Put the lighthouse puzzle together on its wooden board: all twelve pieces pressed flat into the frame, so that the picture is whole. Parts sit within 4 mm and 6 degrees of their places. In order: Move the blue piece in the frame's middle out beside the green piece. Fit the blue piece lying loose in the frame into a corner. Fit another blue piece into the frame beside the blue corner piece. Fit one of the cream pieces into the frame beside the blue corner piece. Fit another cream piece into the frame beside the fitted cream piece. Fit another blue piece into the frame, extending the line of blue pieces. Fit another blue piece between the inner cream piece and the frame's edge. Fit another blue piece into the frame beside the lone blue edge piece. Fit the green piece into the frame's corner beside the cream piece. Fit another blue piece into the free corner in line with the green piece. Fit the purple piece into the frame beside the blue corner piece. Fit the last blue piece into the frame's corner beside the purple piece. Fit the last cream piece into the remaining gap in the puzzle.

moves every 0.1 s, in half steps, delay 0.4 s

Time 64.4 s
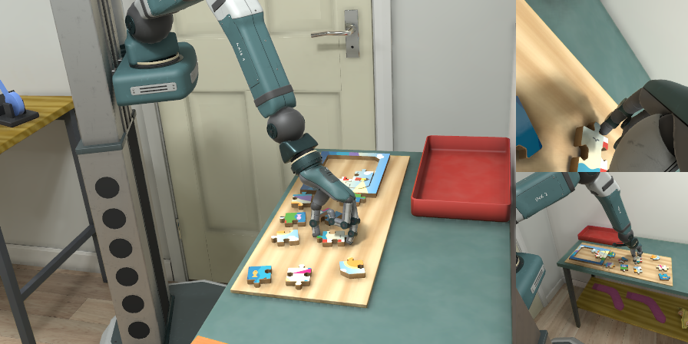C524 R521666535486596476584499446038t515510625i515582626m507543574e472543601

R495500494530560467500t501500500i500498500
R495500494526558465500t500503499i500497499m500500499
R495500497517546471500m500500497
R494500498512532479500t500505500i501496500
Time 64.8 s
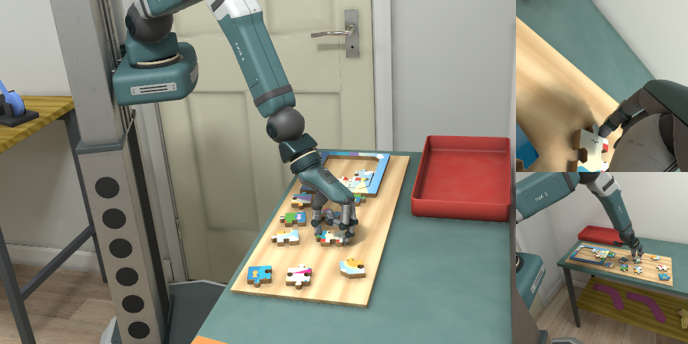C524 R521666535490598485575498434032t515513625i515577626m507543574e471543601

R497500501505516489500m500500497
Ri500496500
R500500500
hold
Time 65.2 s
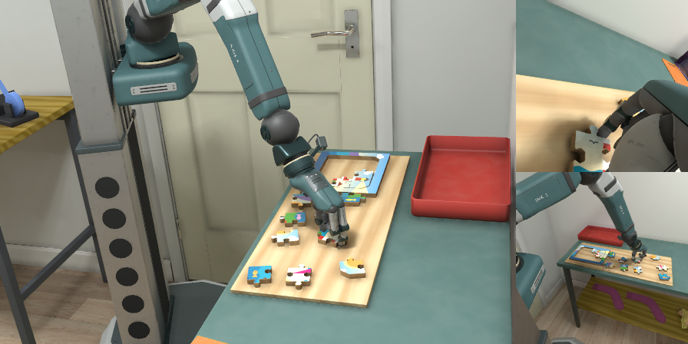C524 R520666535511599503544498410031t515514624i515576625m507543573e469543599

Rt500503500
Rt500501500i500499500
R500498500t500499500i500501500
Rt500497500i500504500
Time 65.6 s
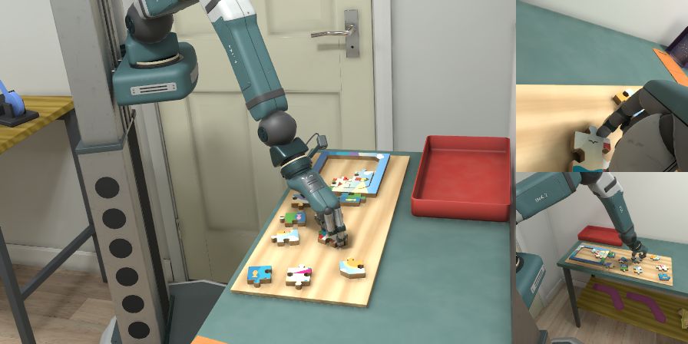C524 R520666535516599505538498407030t515514625i515576626m507543570e469543599

hold
hold
Rt500502500i500502500m500500502
Rm500500503
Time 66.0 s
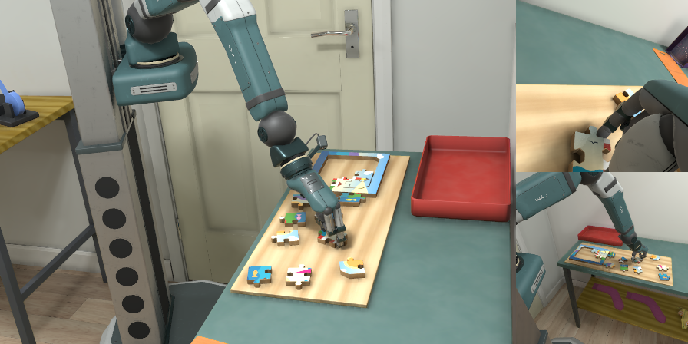C524 R520666535516599505538498407031t515513625i515576626m507543570e469543599

Rm500500503
Rm500500502
hold
Rt500505500i500495500m499500501
R500502500
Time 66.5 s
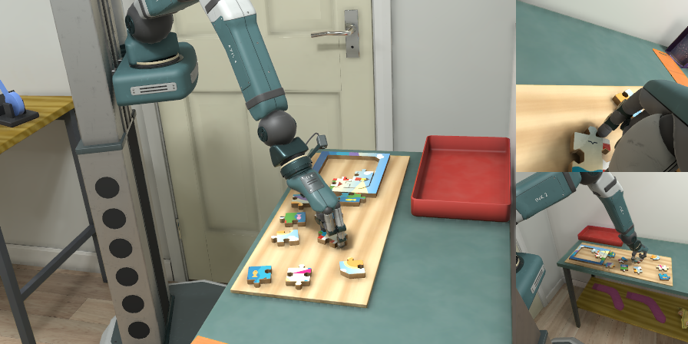C524 R520665535516599505538498407034t515512625i515580626m507543571e469543599

Rt500505500i500495500
Rt500502499
Rt500503499i501496499m500500498
R500496500t500504499i501495499
R499490502m501500497
R501480506498500499500
R503472517497498498500
R508468542488494492500m500500498
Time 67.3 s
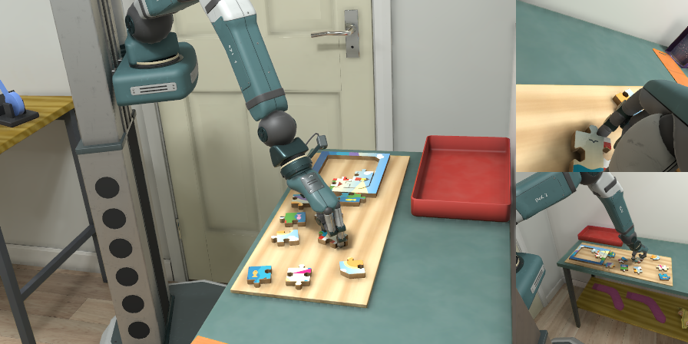C524 R520666535516599505538498407030t515515624i515577626m506543573e469543599

R511470573482490488500
R518474602480486484500
R522480617480482484500
R527486624483480486500
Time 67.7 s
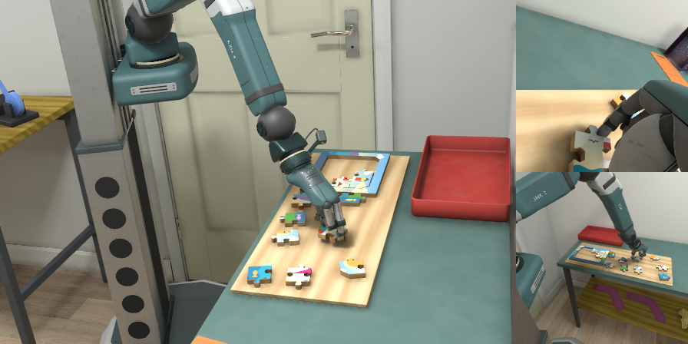C524 R520662536517599504538497408030t515515624i515577625m507543571e468540601

R527492624490478490500
R529500624498478499500
R532506623505476506500
R533512622513476513500
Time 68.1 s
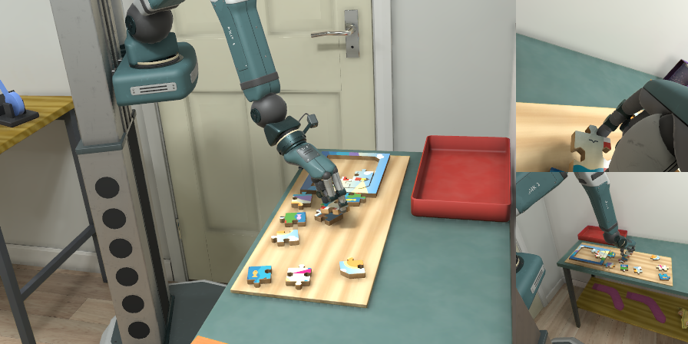C524 R524657554527596492545480413030t515515624i515577625m507543569e471532608

R533518619517476521500
R530522605518478524500
R526522586516480523500
R518520556512488515500
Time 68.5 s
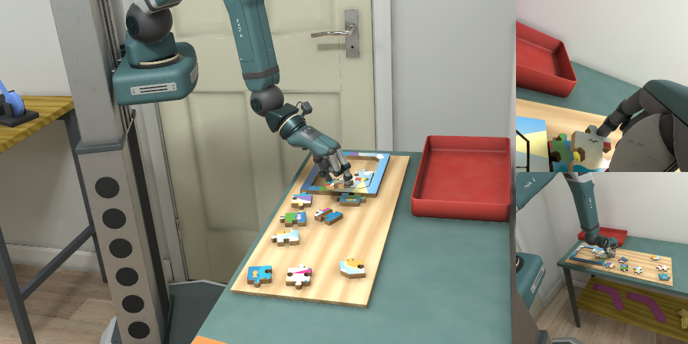C524 R529656578530595493558476422030t515515624i515577625m506543569e477528617

R509514530505494506500
R504508512503498502500
hold
Rt501504500i500496500
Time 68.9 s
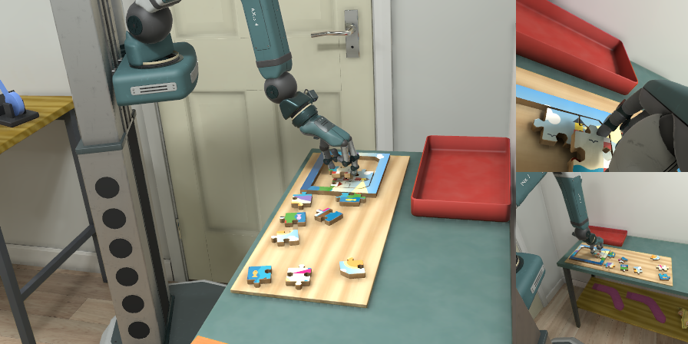C524 R534660600515599507572494431030t515515624i515577625m506543569e482526626

hold
hold
R502502501
R501504503
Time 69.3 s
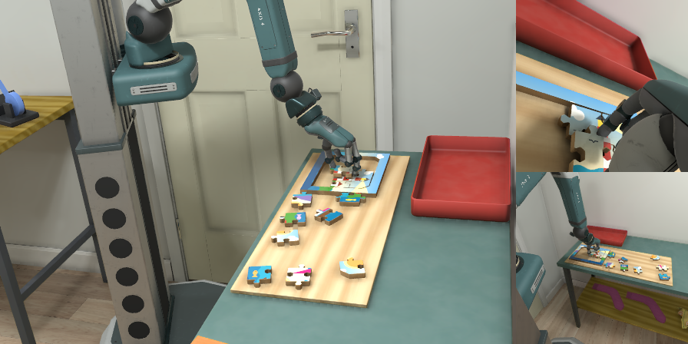C524 R535662604511599510574499432030t515515624i515577625m506543569e484527628

R499506502
R500506500
hold
R500502500
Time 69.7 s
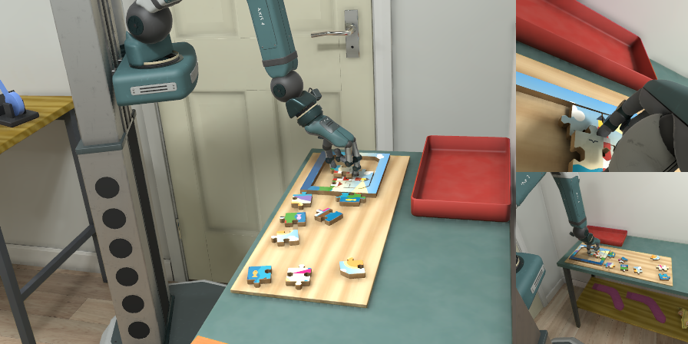C524 R535662604512599511574499432030t516515624i515577626m506543569e484527628

hold
hold
R500500500t500502500i500498500
Rt500499500i500499500
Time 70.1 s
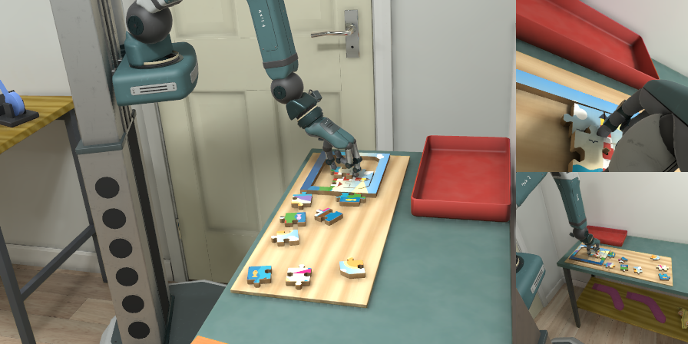C524 R535663604512599511574499432030t516515624i515576626m506543569e485528628

R500498500t500498500i500502500
R500496500t500496500i500504500
R500486500t500492500i500510500m500500501
R498476503m500500503
R485478512504498505500t499496500i500505500m500500504
R474486521507498512500m500500504
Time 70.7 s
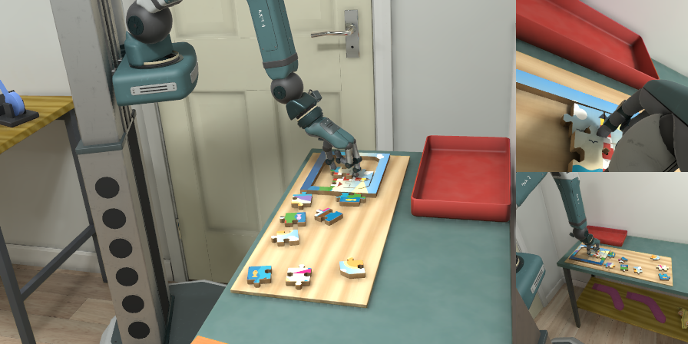C524 R535663604512599511574499432031t516514624i515577626m506543569e485528628

R473494523508498513500t500501500
R479500520506500509500
R488512511504500505500
R495520504
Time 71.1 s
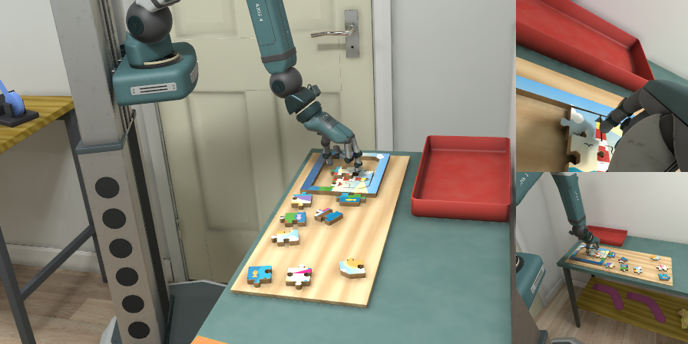C524 R534660605510599511574500432043t515507625i515586626m506543572e482524629

R500522500
R500520500
hold
hold
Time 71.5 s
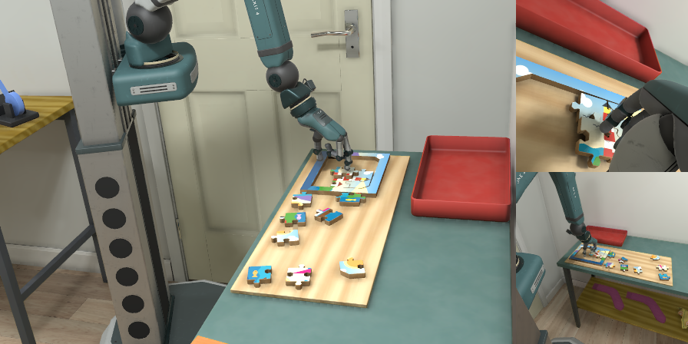C524 R529660609504599515574508433042t515508624i515586626m506543574e481522630

R500494500
R499482502
R502482501
hold
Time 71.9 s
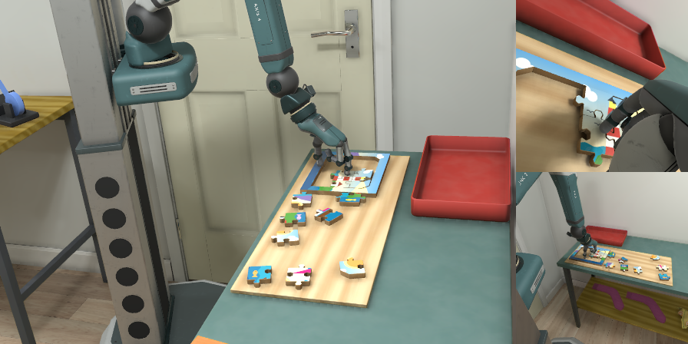C524 R529663609504599515574507433042t515508624i515586626m506543574e483524629

hold
hold
R509500497493490503500
R521498490485476504500
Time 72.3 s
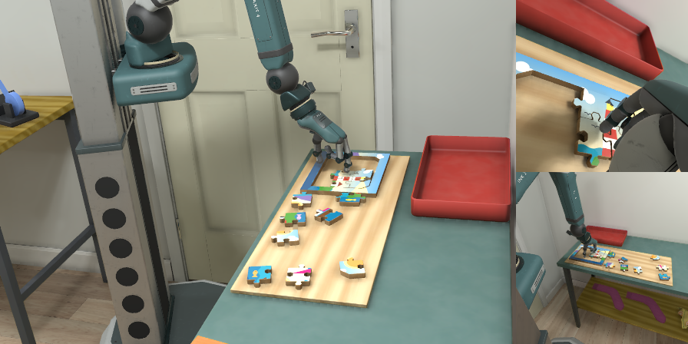C524 R529660609504599515574508433042t515508624i515586626m506543574e481522630

R540500484474460506500
R551502479467450506500
R544506482469456506500
R529508489477470501500
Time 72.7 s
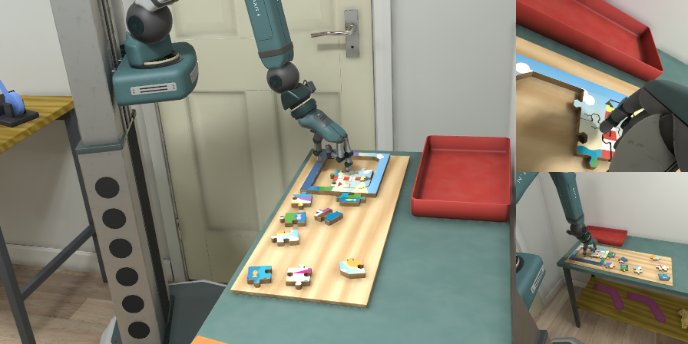C524 R530660609503599514575507435042t515508624i515586626m506543574e482522630

R516508494488484499500
R506512499496494499500
R502514501
R500514500
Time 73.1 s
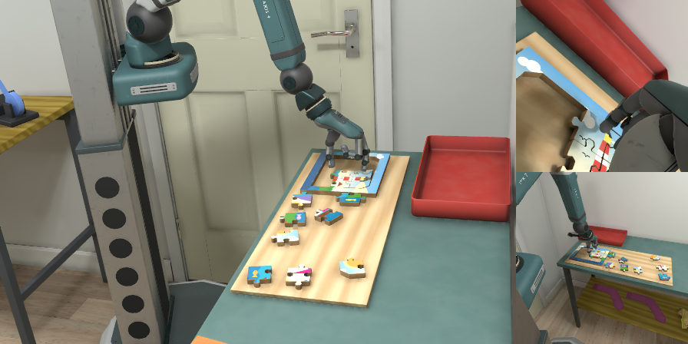C524 R538661604497600494591501459042t515508624i515586626m506543574e484525631

hold
hold
R499496502
R499486502
